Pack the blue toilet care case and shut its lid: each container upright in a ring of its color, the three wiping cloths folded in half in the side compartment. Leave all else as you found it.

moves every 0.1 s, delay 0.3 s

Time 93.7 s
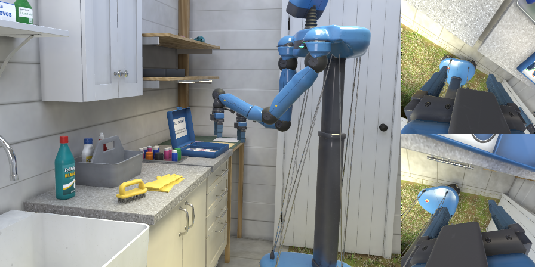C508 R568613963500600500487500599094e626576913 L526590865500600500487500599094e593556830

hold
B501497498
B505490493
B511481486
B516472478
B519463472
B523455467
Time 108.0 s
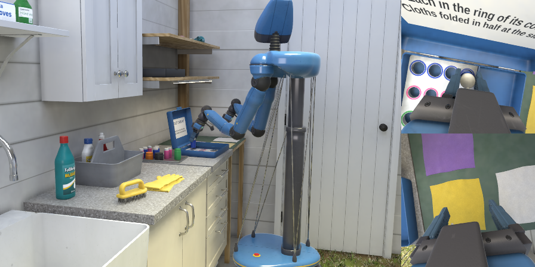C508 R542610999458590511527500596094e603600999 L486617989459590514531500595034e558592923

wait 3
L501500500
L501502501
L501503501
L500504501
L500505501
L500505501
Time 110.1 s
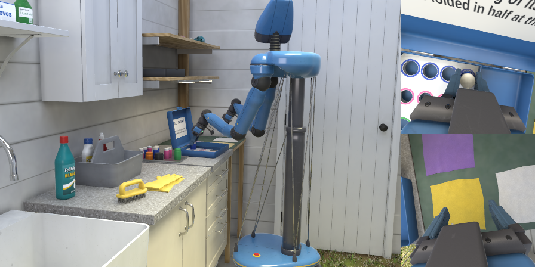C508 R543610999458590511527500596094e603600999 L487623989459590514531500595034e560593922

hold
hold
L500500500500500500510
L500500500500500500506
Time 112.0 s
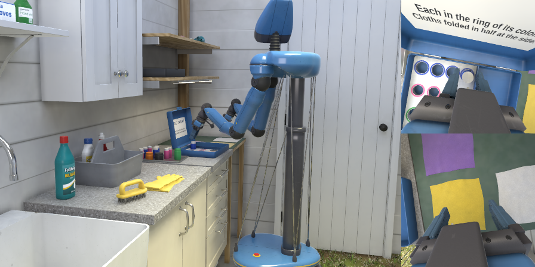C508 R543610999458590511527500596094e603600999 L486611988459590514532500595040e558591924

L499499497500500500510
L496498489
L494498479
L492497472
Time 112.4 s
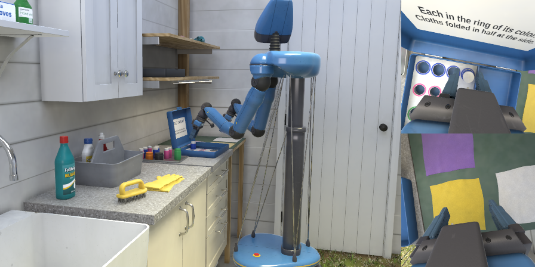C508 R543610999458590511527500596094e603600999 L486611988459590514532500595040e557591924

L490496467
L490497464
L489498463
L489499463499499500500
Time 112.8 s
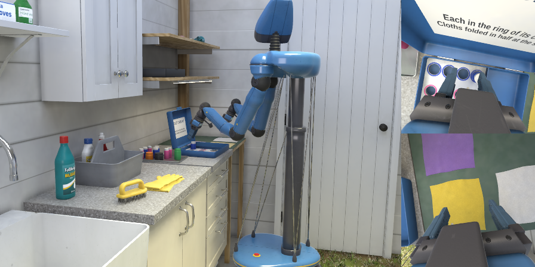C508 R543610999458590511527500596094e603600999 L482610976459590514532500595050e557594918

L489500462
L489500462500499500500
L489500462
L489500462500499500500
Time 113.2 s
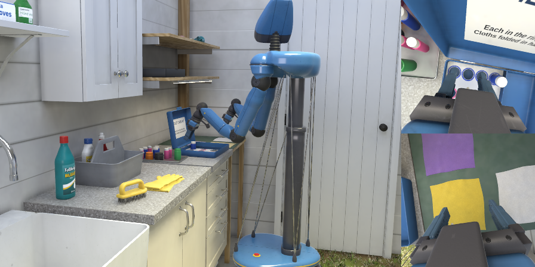C508 R543610999458590511527500596094e603600999 L477610959459590513531500595050e557596910

L489500463499498500500
L489500463
L489501462500499500500
L489500462500499500500
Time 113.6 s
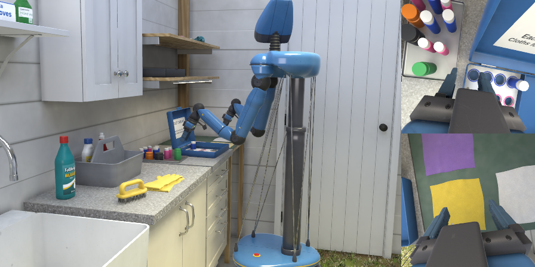C508 R543610999458590511527500596094e603600999 L472610943458590513529500596050e557597904

L489500464
L490500467500499500500
L491500471
L493500479
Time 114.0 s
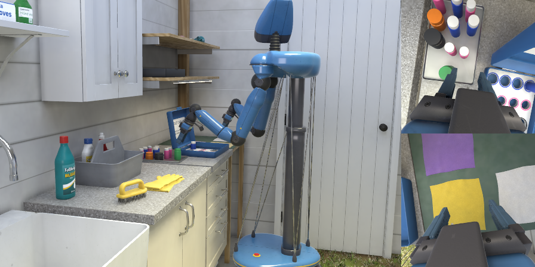C508 R543610999458590511527500596094e603600999 L466610926459590512528500596050e556598898

L496503486499499500500
L498512494
L500519498
L501520500
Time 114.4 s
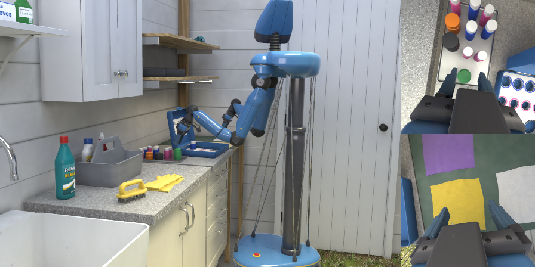C508 R542610999458590511527500596094e603600999 L463611916459590512527500596050e555598895

L500517500
L500513500
L501509500
L501506500
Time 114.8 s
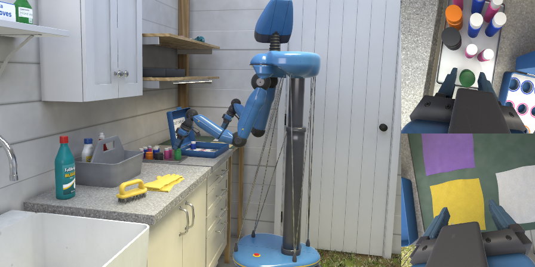C508 R543610999458590511527500596094e603600999 L463619916459590511527500596050e558599894

L500503500
hold
L500500500
L500500500500500501485
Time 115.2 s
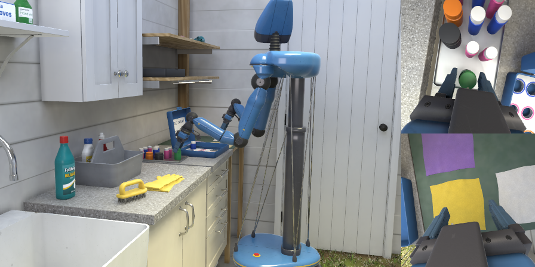C508 R543610999458590511527500596094e603600999 L463622916459590511527500596050e560599894

hold
hold
hold
hold
hold
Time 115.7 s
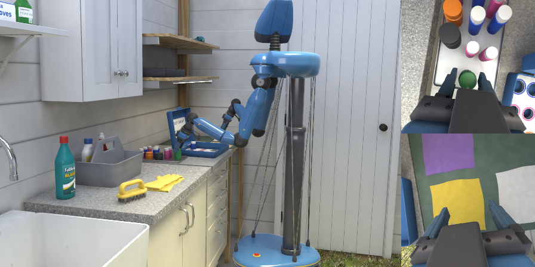C508 R543610999458590511527500596094e603600999 L463622916458590511527501596050e560600894

hold
hold
hold
L500499500500500500493
L500499500500500500504
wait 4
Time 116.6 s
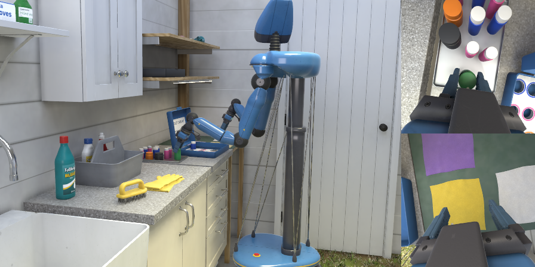C508 R542610999458590511527500596094e603600999 L463622916458590511527501596040e560600894

L501490500
L503480501
L511476505
L519476510
L527480514
L533485518
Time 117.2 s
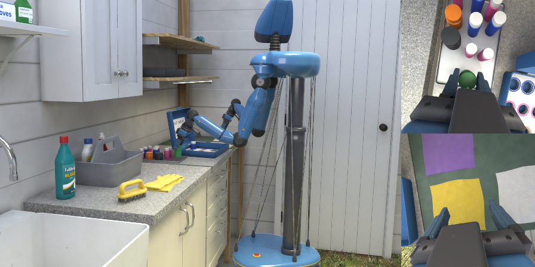C508 R542610999458590511527500596094e603600999 L465615917458590511527501596040e559599894

L536491521501501499500
L538497522
L538500522500502499500
L538500522500502500500
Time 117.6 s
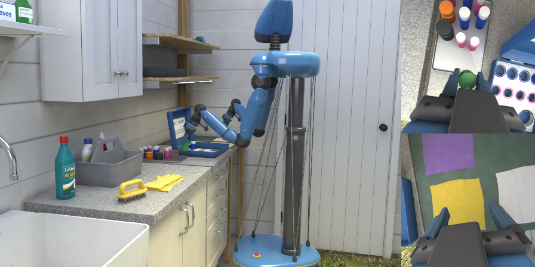C508 R543610999458590511527500596094e603600999 L479608924458590512527500596040e566601896

L538500522
L537500521501501500500
L534500520501502499500
L530500518500502499500
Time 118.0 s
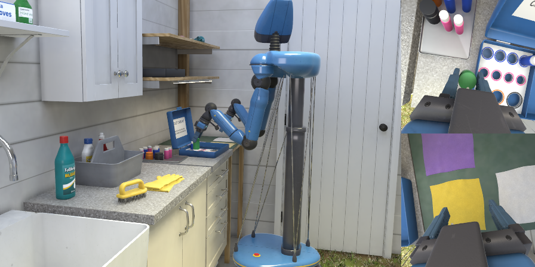C508 R543610999458590511527500596094e603600999 L498608935458590513529500596040e576603894

L524500514
L517501510
L508508505
L502514501
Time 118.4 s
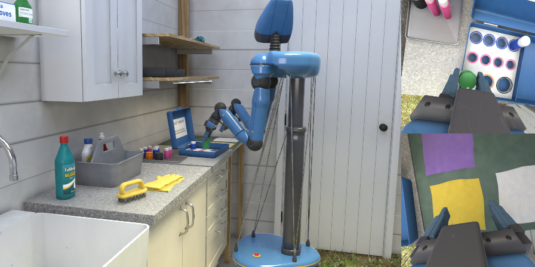C508 R543610999458590511527500596094e603600999 L510608941459590513531500595040e582604892

L501514500
L501512500
L500508500
L500504500
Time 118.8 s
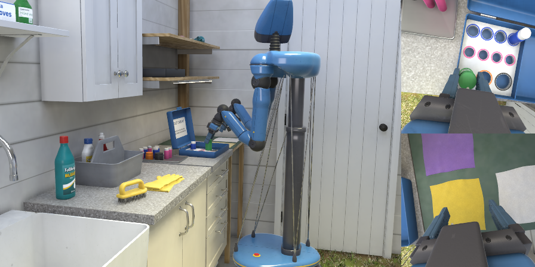C508 R542610999458590511527500596094e603600999 L512613942459590513531500595040e586604890

hold
hold
hold
L500501500
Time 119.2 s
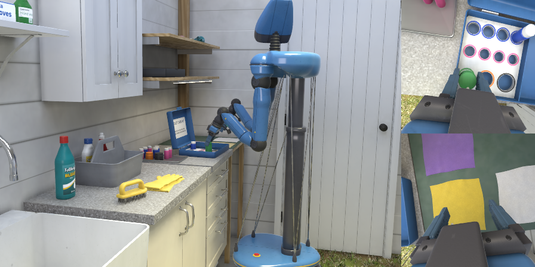C508 R543610999458590511527500596094e603600999 L512616942459590514531500595040e587604889

L500502501
L500503501
L501504500
L501505500
L500505500
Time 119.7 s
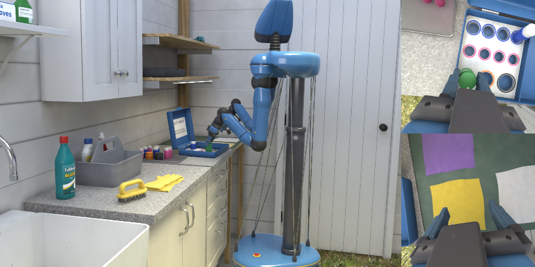C508 R543610999458590511527500596094e603600999 L512617943459590513531500595040e587604889

L500504500
L500504500
L500498500
hold
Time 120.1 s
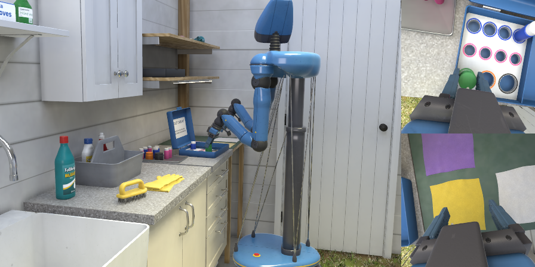C508 R543610999458590511527500596094e603600999 L512619943459590514531500595040e588604888

L500498500
hold
hold
hold
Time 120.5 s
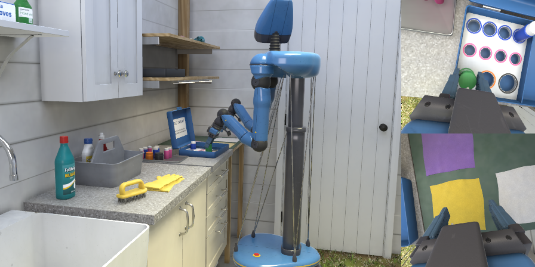C508 R543610999458590511527500596094e603600999 L512619943459590514531500595040e588604888

hold
L501499499
L501500499
L501501500
L501503500
L500504500
L500505500
L500505500
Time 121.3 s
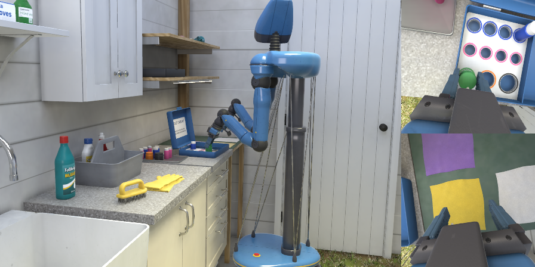C508 R543610999458590511527500596094e603600999 L512619942459590514531500595040e588604887

L500505500
L501504500
L501504500
L500504500
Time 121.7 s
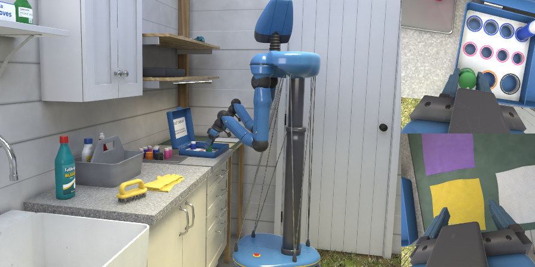C508 R542610999458590511527500596094e603600999 L512621943459590514531500595040e589604886

L500499500
hold
hold
hold
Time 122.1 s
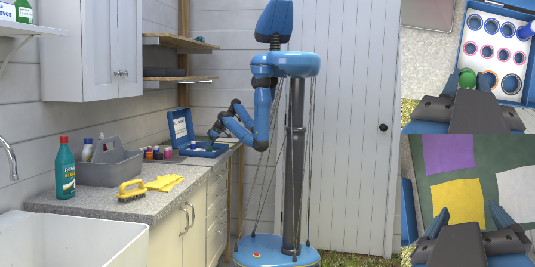C508 R543610999458590511527500596094e603600999 L512622942458590513531500595040e590604886

hold
hold
L500500499500500500510
L500500500500500500506
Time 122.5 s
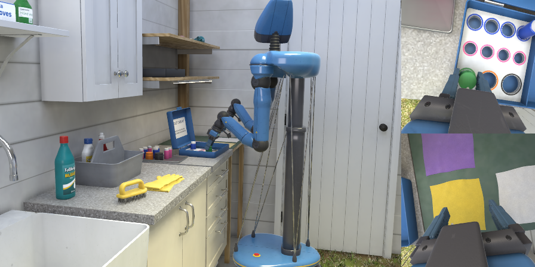C508 R542610999458590511527500596094e603600999 L512622943459590514531500595040e589604886

L500500500
hold
hold
hold
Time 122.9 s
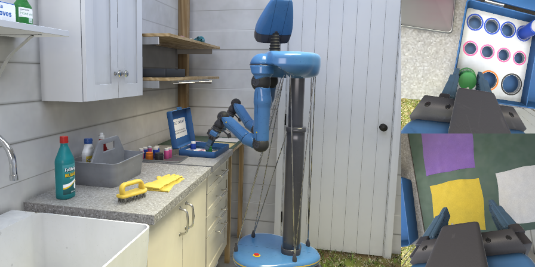C508 R542610999458590511527500596094e603600999 L512622942459590514531500595046e589604886

L500497500
L500491500
L500486500
L500482500
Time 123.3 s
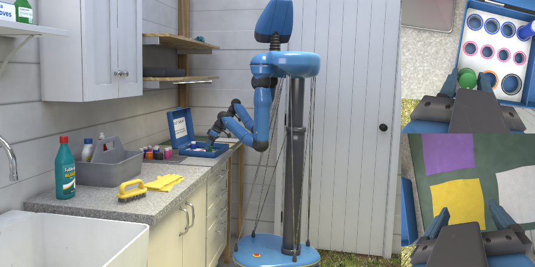C508 R543610999458590511527500596094e603600999 L512622942459590514531500595046e589604886

L498480500
L494481499
L494486499
L496493499
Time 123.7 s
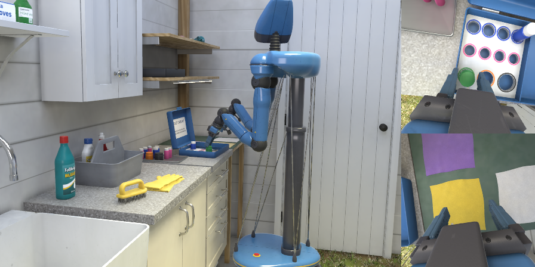C508 R543610999458590511527500596094e603600999 L512614942459590514531500595046e586604889

hold
L500500500
hold
hold
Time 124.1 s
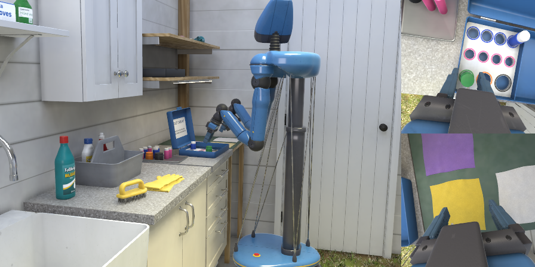C508 R542610999458590511527500596094e603600999 L510611942459590514531500595046e583604892

hold
L500500501
hold
L500500500
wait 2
L492500497500504500493
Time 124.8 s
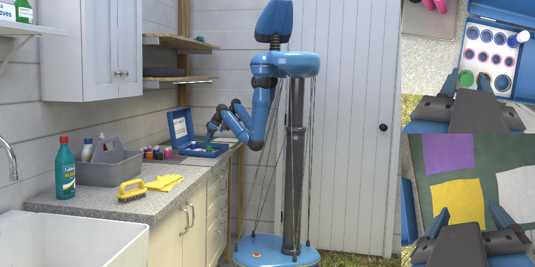C508 R543610999458590511527500596094e603600999 L510611942459590514531500595046e583604892

L484499494500508500500
L478499492500511500500
L474499491500513500500
L471499490500514501500
L470498489500515501500
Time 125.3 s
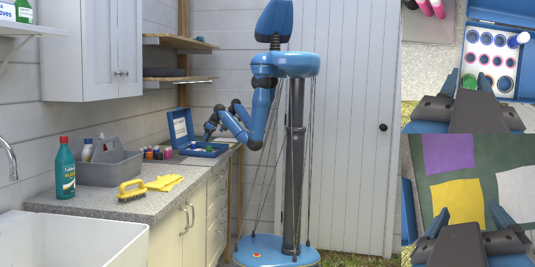C508 R543610999458590511527500596094e603600999 L504611940461590518541500591039e581604893

L469498489500515500500
L469498489500514500500
L470499489500515501500
L471499490500515501500
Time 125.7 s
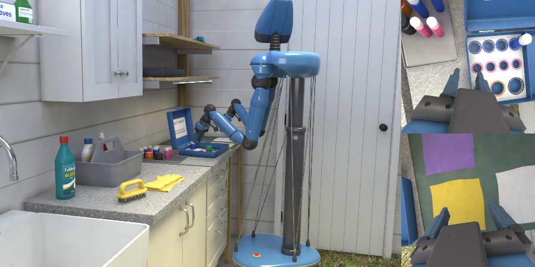C508 R543610999458590511527500596094e603600999 L490610936466590527561500579039e571602895

L474499493500515500500
L477499496500515500500
L479500498500514501500
L480500499500514501500
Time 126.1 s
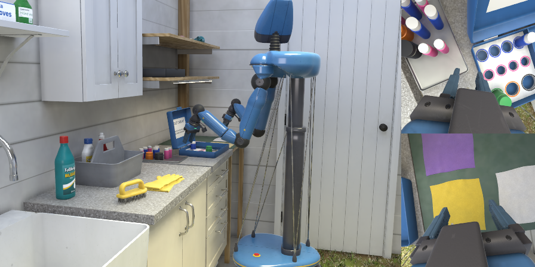C508 R542610999458590511527500596094e603600999 L477610932473590534578500563039e559599895

L481500500500515500500
L481500500500515500500
L481500500500515500500
L482500500500515500500
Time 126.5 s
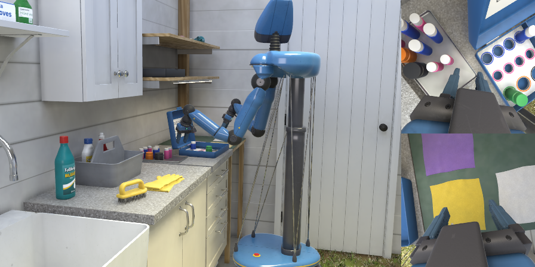C508 R543610999458590511527500596094e603600999 L468610932481590540590500543039e548595895

L482500500500515501500
L482501499500514501500
L483501499500513500500
L485500500500512500500
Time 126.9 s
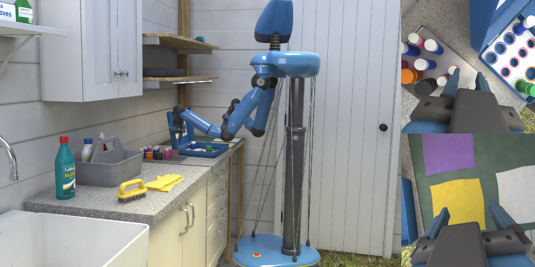C508 R542610999458590511527500596094e603600999 L460611932491590543598500521039e538589896

L488500500500509500500
L492501500500506501500
L496510500500503501500
L499519500
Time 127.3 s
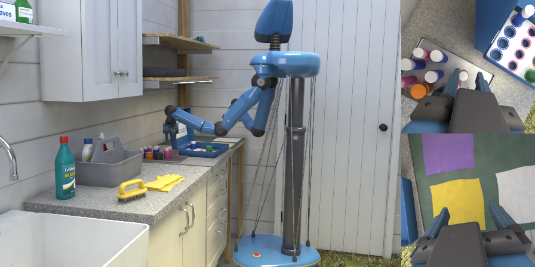C508 R542610999458590511527500596094e603600999 L453611932499590544600499503039e529582896

L500521499
L500519499
L500516500
L501512500
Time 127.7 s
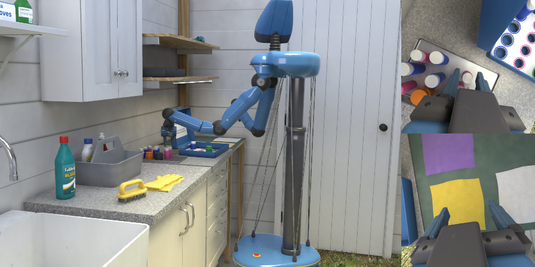C508 R543610999458590511527500596094e603600999 L452618932500590544600500500039e529582896

L501507500
L500503500
hold
L500500500
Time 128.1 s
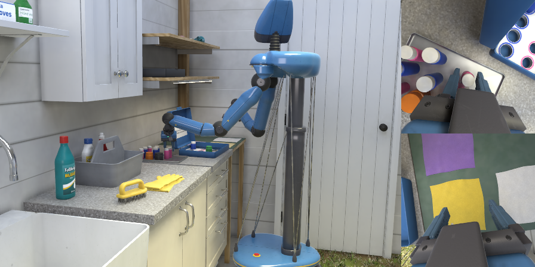C508 R542610999458590511527500596094e603600999 L452623932500590544600500500039e530583896

L500500500500500500485
hold
hold
hold
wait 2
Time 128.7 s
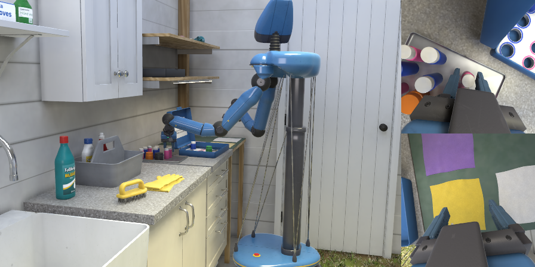C508 R542610999458590511527500596094e603600999 L452624932500590544600500500030e530583896

L502490500500500500494
L505481500
L513477499499496500500
L522477499499491499500
L528481502500488499500
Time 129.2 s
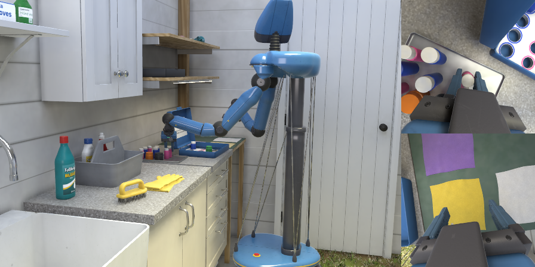C508 R542610999458590511527500596094e603600999 L452621932499590544600500500029e530584896

L531485505500487500500
L530491508500486500500
L527496512500485499500
L525499514500485499500
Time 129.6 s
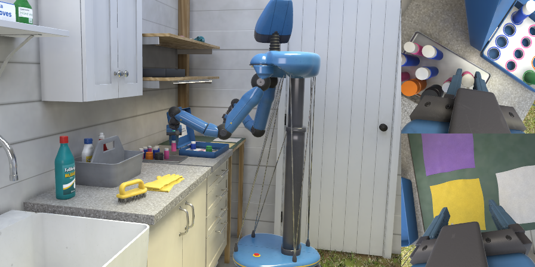C508 R542610999458590511527500596094e603600999 L462612932493590543599500515029e541591896

L525499515501486500500
L526499515501486500500
L525499517500486500500
L523499523500487500500
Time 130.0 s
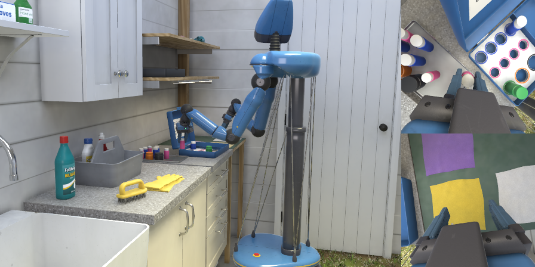C508 R542610999458590511527500596094e603600999 L474610937484590540593500537029e553597897

L521499530500488500500
L519500535500489499500
L518500537501489500500
L518500537501489500500
